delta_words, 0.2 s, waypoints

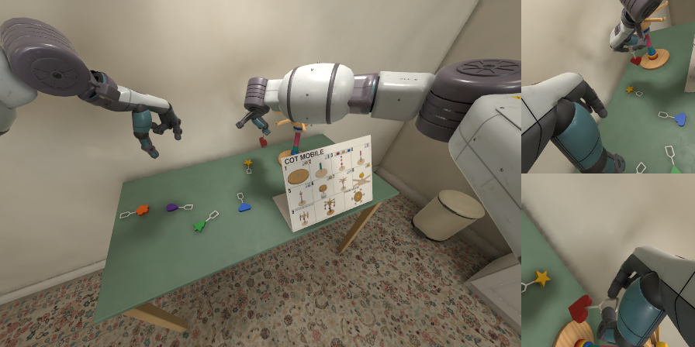R 14 389 696, 41 87 27, -47 -5 88, 8, tips 24 38 133, 26 78 136, 9 55 85. L -271 278 423, 0 100 1, -35 1 -94, 48, tips 21 -11 153, 21 -104 155, 9 -55 93. Base. Head -2 43. Camera 644, 0 69 73, 100 0 0

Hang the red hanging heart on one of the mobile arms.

R right 36 up 14 away 10 tipaway 1 ccw 4 tipright 4 close 3t500502500i500498499m500500500 L right 0 close 1t500500500i501500500m500500500 B500500500
